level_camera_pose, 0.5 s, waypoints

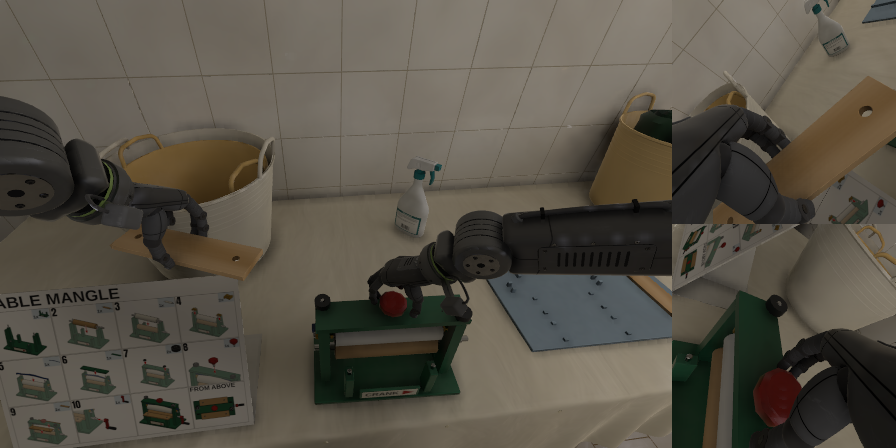R 104 446 321, 2 100 -1, -86 3 50, 57, tips 12 4 105, 20 74 105, 6 74 106, -9 34 56, -18 33 50. L -209 281 297, 1 100 -1, -29 0 -96, 47, tips 13 -10 104, 20 -70 105, 5 -70 105, -8 -36 47, -18 -35 43. Base. Camera 664, 0 63 77, 100 0 0
R526611330502600499414503550057t500500500i500500500m500500500r500500500l500500500 L448570324501600499471500404047t500500500i500500500m500500500r500500500l500500500 B500500500

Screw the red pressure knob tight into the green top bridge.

R526611331500600500416500446057 L448570324501600499471500404032t501481497i499509499m500509498r500501500
